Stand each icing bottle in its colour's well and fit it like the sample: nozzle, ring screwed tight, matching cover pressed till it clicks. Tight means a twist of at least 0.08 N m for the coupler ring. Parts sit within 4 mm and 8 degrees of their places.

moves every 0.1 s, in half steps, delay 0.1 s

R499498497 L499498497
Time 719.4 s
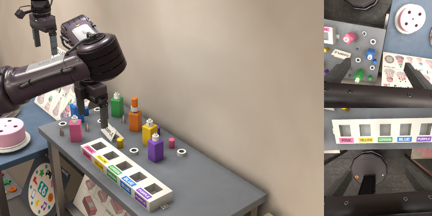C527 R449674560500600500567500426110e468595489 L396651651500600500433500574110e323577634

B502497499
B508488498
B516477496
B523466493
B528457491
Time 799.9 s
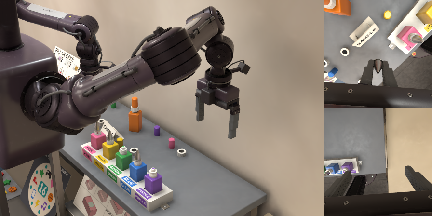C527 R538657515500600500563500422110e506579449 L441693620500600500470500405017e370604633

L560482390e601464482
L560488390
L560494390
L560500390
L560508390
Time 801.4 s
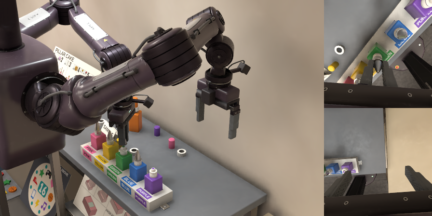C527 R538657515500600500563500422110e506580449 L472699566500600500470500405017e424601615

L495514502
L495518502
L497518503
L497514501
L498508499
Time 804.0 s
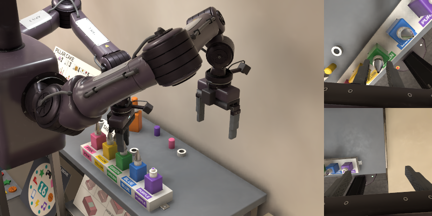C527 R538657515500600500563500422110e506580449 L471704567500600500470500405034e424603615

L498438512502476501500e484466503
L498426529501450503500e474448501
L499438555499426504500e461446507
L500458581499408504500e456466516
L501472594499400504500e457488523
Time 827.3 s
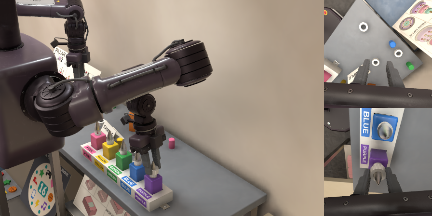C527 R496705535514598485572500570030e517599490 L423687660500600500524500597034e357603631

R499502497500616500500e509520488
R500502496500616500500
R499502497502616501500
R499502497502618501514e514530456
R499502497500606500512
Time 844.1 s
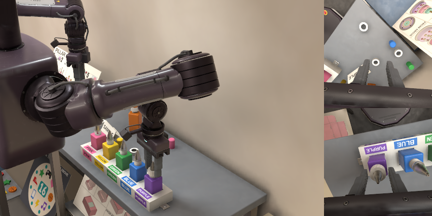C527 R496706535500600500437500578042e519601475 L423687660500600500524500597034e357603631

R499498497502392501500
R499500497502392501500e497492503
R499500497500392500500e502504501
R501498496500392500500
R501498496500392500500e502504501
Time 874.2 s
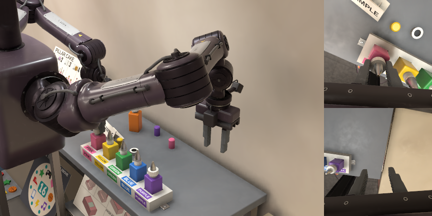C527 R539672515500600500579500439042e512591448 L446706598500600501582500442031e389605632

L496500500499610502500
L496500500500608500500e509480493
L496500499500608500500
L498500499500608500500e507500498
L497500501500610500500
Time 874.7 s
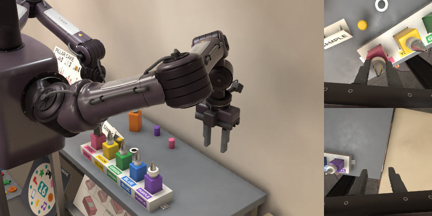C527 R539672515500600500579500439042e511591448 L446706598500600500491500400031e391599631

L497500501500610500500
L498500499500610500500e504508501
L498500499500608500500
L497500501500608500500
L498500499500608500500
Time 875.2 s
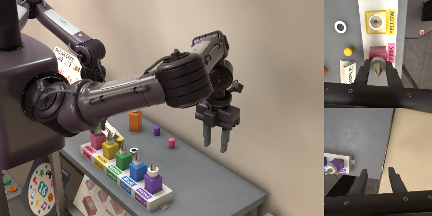C527 R539672515500600500579500439042e512591448 L446706598500600500410500457031e391600631

L498500499500606500515
L498500499500592500511
L497500501500570500500
L496500500500538500500
L498498499500512500500
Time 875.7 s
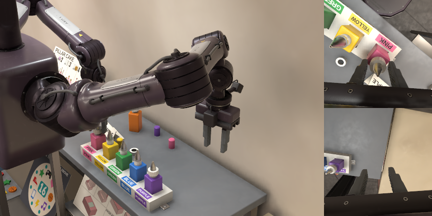C527 R539672515500600500579500439042e512591448 L446707599500600500407500537042e392597630

hold
hold
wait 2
L496500499500472500500
L496500499500442500500
L498500499501418498500e499512504
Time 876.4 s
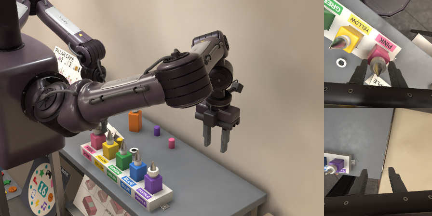C527 R539672515500600500579500439042e512591448 L446707598500600500405500531042e392597630

L498500499501400498500
L498500499500392500500
L497498501500392500500
L498498499500392500500e499514504
L498498499500392500500
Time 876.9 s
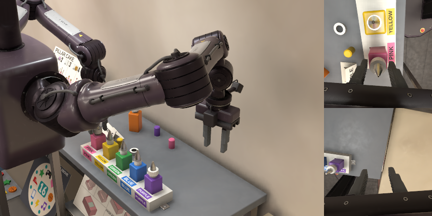C527 R539672515500600500579500439042e511591448 L446707598500600500418500443042e390602632

L498500499500392500500
L496500500500390500500
L496500500503390499500e499512502
L498498499503392499500
L499498497500392500500
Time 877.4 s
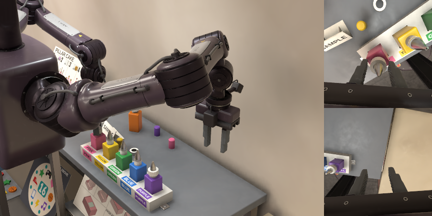C527 R539672515500600500579500439042e511591448 L446707599500600500508500400042e389606633

L498498499500390500500
L497500501500392500500e502510501
L497500501500392500500
L498498499501390498500
L498498499501390498500
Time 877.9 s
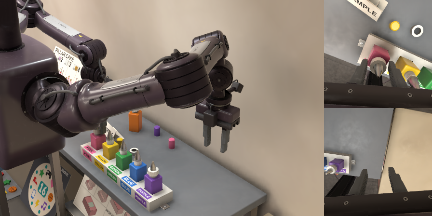C527 R539672515500600500579500439042e511591448 L446707599500600500590500456042e388610633

L498498499500392500500e502510501
L496500499500392500500e507494498
L498498499500392500500e510488495
L498498499500392500500
L498498499500392500500
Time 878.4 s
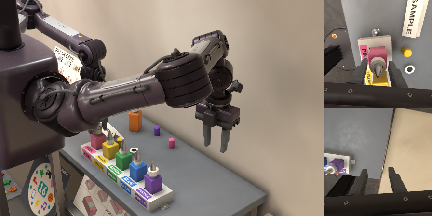C527 R539672515500600500579500439042e511591448 L446707599500600500583500555042e387610634

L498498499500394500482e504500500
L496500499500408500500
L498500499500430500500
L496500499500462500500
L498498499
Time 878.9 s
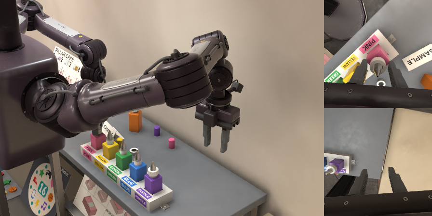C527 R539672515500600500579500439042e511591448 L446707598500600500509500600042e387612634

L498498499500498500500
hold
hold
L496500499
hold
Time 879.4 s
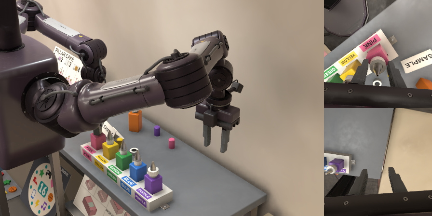C527 R539672515500600500579500439042e511591448 L446706598500600500504500600031e387612634

hold
L498500499500528500500
L498500499500560500500e507492498
L497500501500586500500
L497500501500604500500e505484498
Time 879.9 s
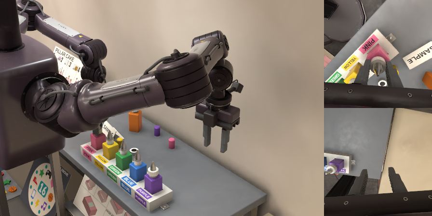C527 R539672515500600500579500439042e511591448 L446706598500600500526500597031e388612634

L496500500500610500500
L498500499500612500500
L498500499500612500500e510486495
L497500501500612500500
L497500501500612500500
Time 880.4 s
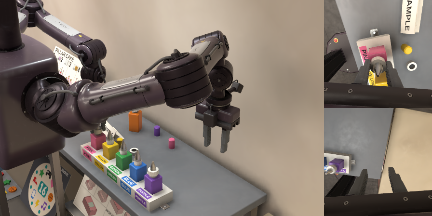C527 R539672515500600500579500439042e511591448 L446706598500600500596500527031e389608633

L497500501500612500500e508486496
L497500501500612500500
L497502501500612500500e511482493
L498502499500612500500
L498502499500612500500
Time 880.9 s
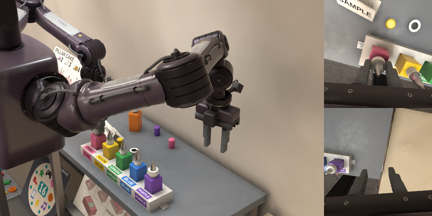C527 R539672515500600500579500439042e512591448 L446707598500600500570500429031e389603632

L498502499500612500500e514482492
L498502499500612500500
L496502499500614500500e504504500
L496500500500616500500
L496500500500614500500e502502501
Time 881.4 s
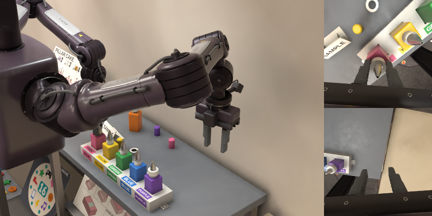C527 R539672515500600500579500439042e512591448 L446707598500600500472500404031e391600631

L498500499500612500500e501506503
L498500499500596500500
L498500499500574500504
L498500499500542500500
hold
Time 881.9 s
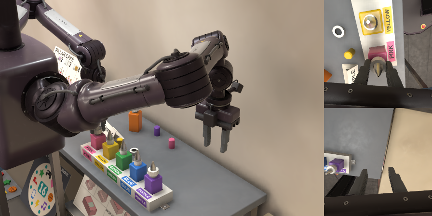C527 R539672515500600500579500439042e511591448 L446707598500600500407500464031e391600631

hold
hold
hold
L498498499500502500514
L498498499500502500511
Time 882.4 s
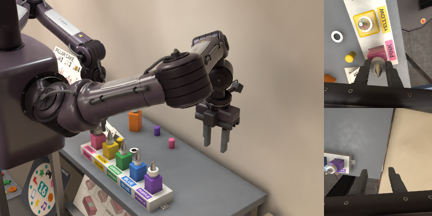C527 R539672515500600500579500439042e512591448 L446707598500600500405500470038e391600631

hold
hold
hold
L496498500500500500507
hold
hold
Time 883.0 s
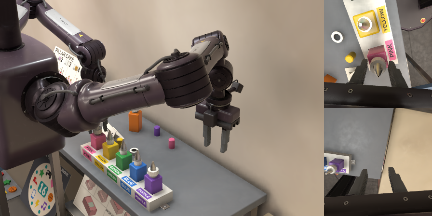C527 R539672515500600500579500439042e511591448 L446707598500600500405500470042e391600631

hold
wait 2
L498480499
L497460501500496500510
L486442514500480500500
L469442531500458500500
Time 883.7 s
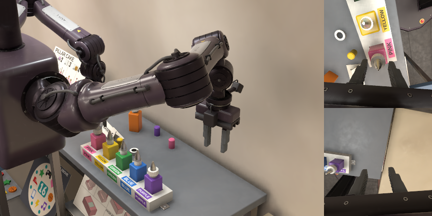C527 R539672515500600500579500439042e511591448 L446701599500600500406500467043e389598631

L449476556500430500500
L434516576500406500500e411530510
L428536584500394500500e411540505
L429542582500394500500e415544498
L430544579502394501500e421548494
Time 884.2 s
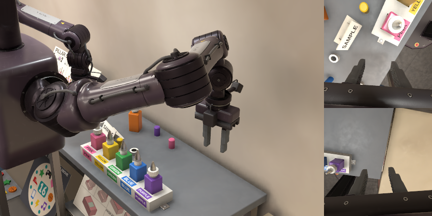C527 R539672515500600500579500439042e512591448 L431701617500600500458500409052e366602632

L432544579502394501500e425554489
L430546579502396501500e431552485
L431546577502396501500e449540483
L434544574502398501500e458532487
L442540570502406501500
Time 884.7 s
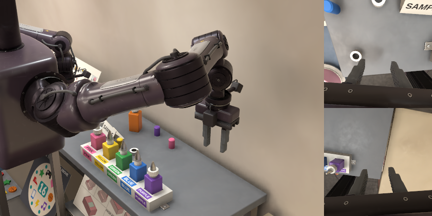C527 R539672515500600500579500439042e511591448 L412714639500600500554500416052e346616629

L455532552502430501500
L472518530503456499500
L487506512501480498500
L495500502500494500500
L501498498
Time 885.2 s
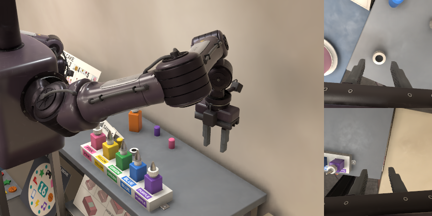C527 R539672515500600500579500439042e512591448 L403720650500600500587500451052e340620626

hold
hold
hold
L501498496
hold
L501498496
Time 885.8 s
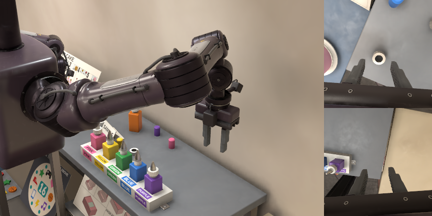C527 R539672515500600500579500439042e512591448 L403720650500600500587500451052e341620626

hold
hold
hold
L499516497
L499536497
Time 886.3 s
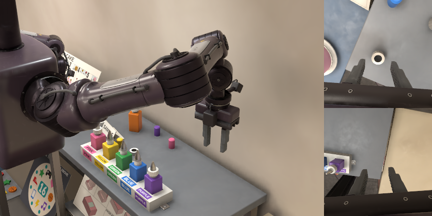C527 R539672515500600500579500439042e512591448 L404720649500600500587500451052e341620626

L498544499
L498540499500500500472
L499524497
L499508497
L499500497
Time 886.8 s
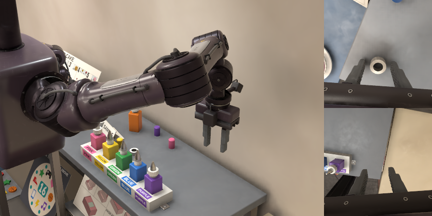C527 R539672516500600500579500439042e512591448 L404730649500600500587500451047e345621628

hold
hold
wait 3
L499472497
L499446497
L499436497
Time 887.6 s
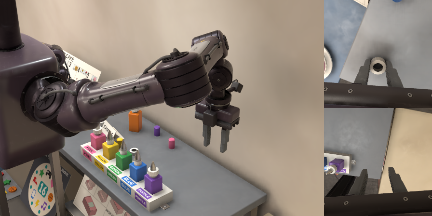C527 R539672515500600500579500439042e512591448 L404728649500600500587500451031e344620628

L499440497
L498462499
hold
hold
hold
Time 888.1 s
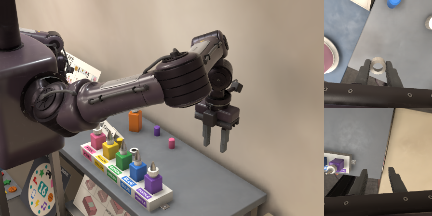C527 R539672515500600500579500439042e512591448 L404716649500600500587500451031e340620626

L503482491503492499500
L514462480503480499500
L533444457500464500500
L554434430498448499500
L568434414500440500500
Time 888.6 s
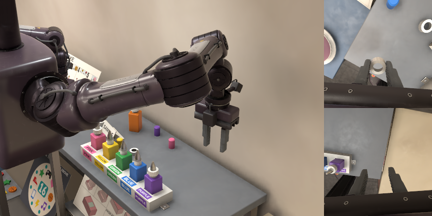C527 R538672515500600500579500439042e512591448 L407709645500600501594500465031e339619626

L576442404499438502500
L580450399497436501500e589452531
L580456399498436499500e598428523
L580460399500436500500e612422514
L579466395498434499500e621430502
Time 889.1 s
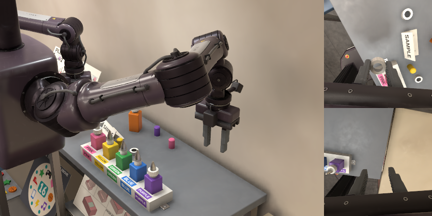C527 R539672515500600500579500439042e512591448 L428694620500600501597500523031e358608632

L582472394498434499500e628434488
L583480396498436499500e632452478
L580494399498438499500e627480474
L573508407499442497500e617500471
L549520437499456497500
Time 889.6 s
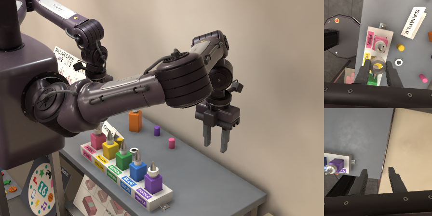C527 R539672515500600500579500439042e511591448 L451688591499600501566500575031e393594628

L525526467499472497500
L508518490499486497500
L498506499
hold
hold
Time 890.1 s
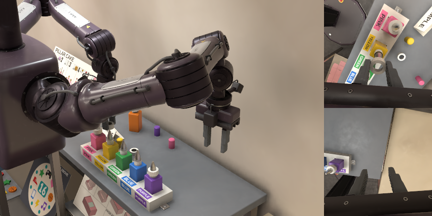C527 R539672515500600500579500439042e511591448 L458693582500600500547500588031e405596625

hold
hold
L497500503
hold
hold
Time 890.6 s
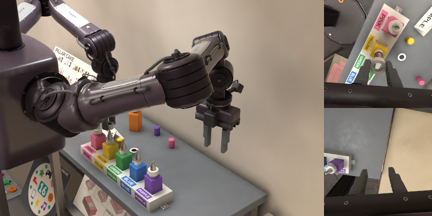C527 R539672515500600500579500439042e511591448 L458693582500600500547500588031e405596625

L496498500
hold
hold
L497510501
L497522501
L497530501
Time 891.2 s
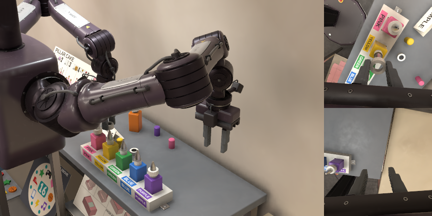C527 R539672515500600500579500439042e511591448 L458694582500600500547500588031e405597626

L497534501500498500500
L497532501500488500500
L498524499500476500500
L496516499500454500500
L496512499500434500500e503516503
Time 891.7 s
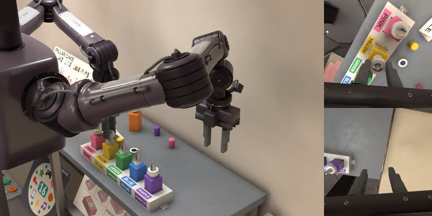C527 R539672515500600500579500439042e511591448 L458702583500600500539500592031e407602626

L496508500501424498500e501516503
L496506499501422498500e501516503
L498506499500430500500
L497508501500442500500
L496506499500466500500
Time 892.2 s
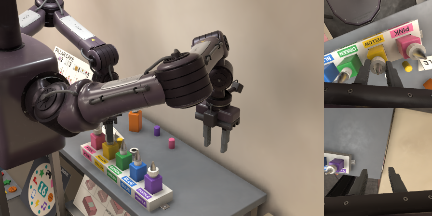C527 R539672515500600500579500439042e511591447 L458705582500600501472499596031e408607627

hold
hold
L496504499500528500500
L496504500500562500500e503490497
L496504500500590500500
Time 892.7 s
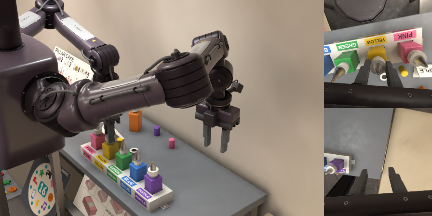C527 R539672515500600500579500439042e512591448 L458705582500600501466499594030e408608627

L496504500499608502500e507480492
L497504501499614502500
L497504501500616500500
L496504500500618500500e508478490
L497504501500618500500
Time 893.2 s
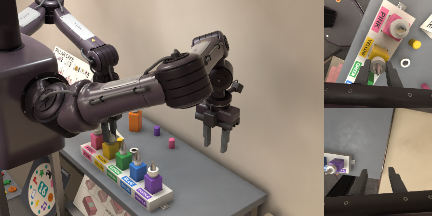C527 R539672515500600500579500439042e511591448 L458705583500600500558500582030e408603626

L498504499499618502500e511476487
L498504499500616500500
L498504499500616500500
L498504499500618500500e513472483
L498504499500618500500
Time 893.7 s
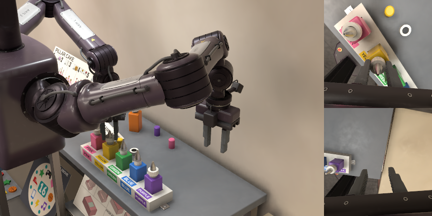C527 R539672515500600500579500439042e511591448 L459705583500600500599500487030e410596623

L498504499500616500500
L496504499500616500500
L496504499500618500500e507492492
L496504499500618500500
L496504500500616500500e504504500
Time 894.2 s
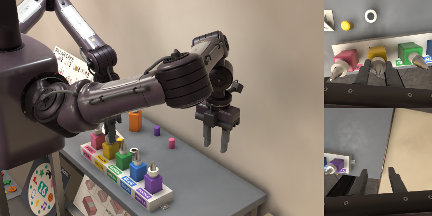C527 R539672515500600500579500439042e512591448 L459705582500600500533500406030e412590619

L496504500500616500500
L496504499500618500500e504504500
L496504499500618500500e504506500
L496504499500616500500e504506501
L494504500500616500500e502504501
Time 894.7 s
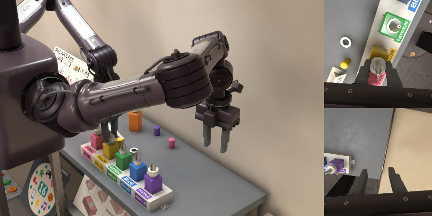C527 R539672515500600500579500439042e511591448 L459705582500600500432500427030e412589618

L494504500500618500500e501506503
L494504500500618500500e502504501
L494504500500614500515
L494504500500596500512
L496504499500574500500
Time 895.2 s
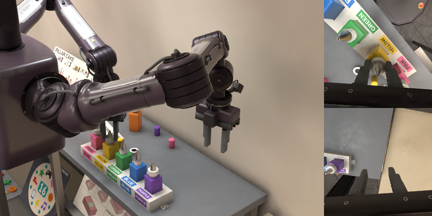C527 R539672515500600500579500439042e511591448 L459706582500600500403500526030e413589618

L496502499500544500500
hold
L496502500500504500500
hold
hold
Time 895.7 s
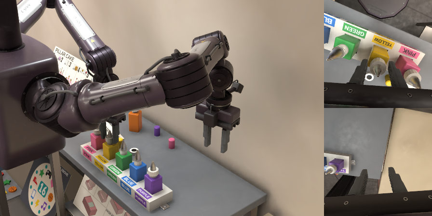C527 R539672515500600500579500439042e511591448 L458706582500600501418500558042e413587616

hold
hold
L497498501500472500500
L499498502500442500500
L499500502500418500500
L497500501500400500500
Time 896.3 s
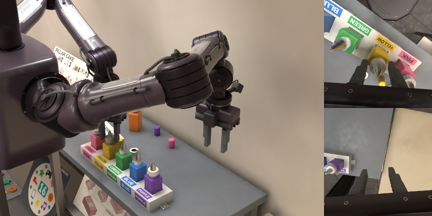C527 R539672515500600500579500439042e511591448 L459706582500600501405499532042e413588617

L496498500501392498500e492522516
L497498501501392498500
L498500499500392500500
L498498499500392500500
L497498501501392498500e494518511
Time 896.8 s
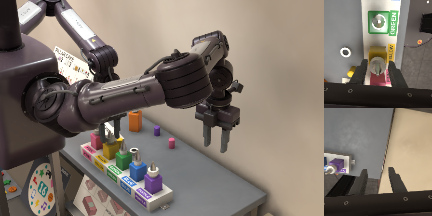C527 R539672515500600500579500439042e511591447 L458706582499600500424500435042e411595622

L497500501501390498500
L496498499500390500500
L496498499500392500500
L497500501501392498500
L497500501501392498500e498520506
